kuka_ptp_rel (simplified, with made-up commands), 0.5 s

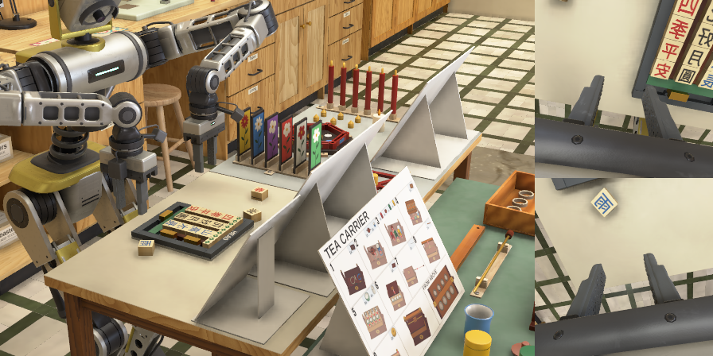R joints 112 56 -112 114 -80 82 -40, 400 -233 147, 0 0 -100, 99 10 0, 45. L joints 110 29 -111 120 -80 72 92, 344 77 121, 0 -1 -100, 10 -99 1, 45. Torso joints 377. Base. Camera 1509 -1317 879, -53 75 -40, 82 58 0

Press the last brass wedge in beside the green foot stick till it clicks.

L: PTP_REL {A1 2.77, A2 11.85, A3 -2.63, A4 1.78, A5 0.25, A6 2.25, A7 -10.20}
